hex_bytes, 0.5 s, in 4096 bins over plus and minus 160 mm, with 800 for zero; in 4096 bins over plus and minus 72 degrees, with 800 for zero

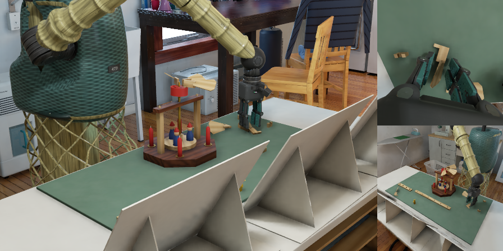R 212 655 1846, -3 100 -2, -90 -3 -44, 37. Base. Camera 702, -1 34 94, 100 2 0

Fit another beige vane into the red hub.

8067F88B4800800800AB7800800800
